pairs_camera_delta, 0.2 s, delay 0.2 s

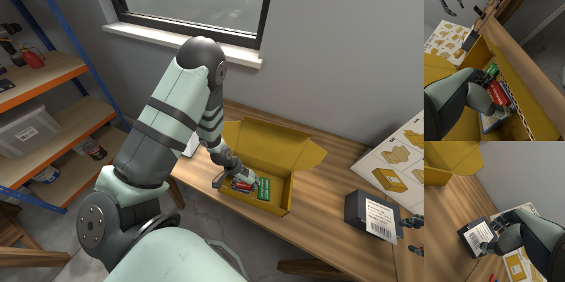R 493 237 391, 4 45 89, 20 -88 43, 40, tips 12 13 104, 17 66 105, 3 65 105, -11 66 102. L 123 177 618, 1 61 79, -97 -17 15, 68, tips 13 1 104, 18 -80 105, 3 -80 105, -11 -80 102. Base. Head 37 52. Camera 624, 0 -62 -78

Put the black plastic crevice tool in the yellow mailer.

R: position x=+0 y=+0 z=+0 thumb thumb_x=+0 thumb_y=+0 thumb_z=+0 index index_x=+0 index_y=+0 index_z=+0 middle middle_x=+0 middle_y=+0 middle_z=+0 ring ring_x=+0 ring_y=+0 ring_z=+0 | L: position x=-4 y=-42 z=-47 rotation rx=-0.6 ry=-1.1 rz=-0.1 grip=+1 index index_x=+0 index_y=+0 index_z=+0 middle middle_x=+0 middle_y=+0 middle_z=+0 ring ring_x=+0 ring_y=+0 ring_z=+0 | base forward=+0 left=+0 turn_left=+0.0
